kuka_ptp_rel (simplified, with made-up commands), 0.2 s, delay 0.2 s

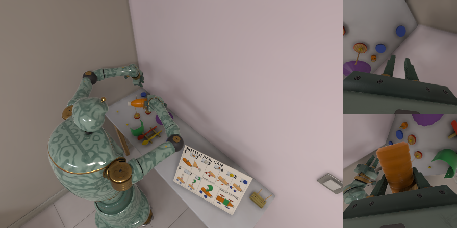R joints 90 10 -82 86 98 -54 -60, 515 160 256, 17 74 -65, -44 -53 -72, 64. L joints 105 51 -102 76 102 -80 -6, 639 399 209, 38 13 -92, 77 51 39, 26. Torso joints 322. Base. Camera 6 -638 1230, 44 47 -76, 73 -68 0

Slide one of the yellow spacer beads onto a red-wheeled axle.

R: PTP_REL {A1 -3.19, A2 -6.76, A3 1.06, A4 -11.17, A5 0.89, A6 1.11, A7 -13.04}
R: GRIP(61.7)
L: PTP_REL {A1 -0.98, A2 -0.57, A3 0.17, A4 -1.39, A5 -0.36, A6 1.35, A7 1.68}
